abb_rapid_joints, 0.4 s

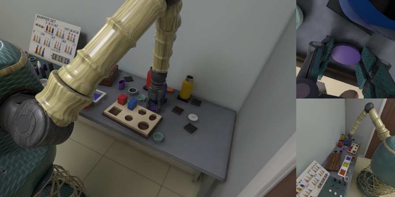R joints 139 18 1 117 -37 -24 18, 644 -321 26, 2 0 -100, 9 -100 0, 50. Torso joints 636. Base. Camera -137 -627 765, 71 32 -63, 48 -87 10
MoveAbsJ [138.9,18.4,0.7,117.3,-37.2,-23.7,17.7], vmax, fine, tool0;
g_MoveTo 50.0;
Set_torso [635.6];
Set_base [0.0,0.0,0.0];

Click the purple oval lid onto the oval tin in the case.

MoveAbsJ [141.1,18.7,1.0,117.7,-36.6,-25.5,17.2], vmax, fine, tool0;
g_MoveTo 39.2;
Set_base [0.2,0.0,0.0];
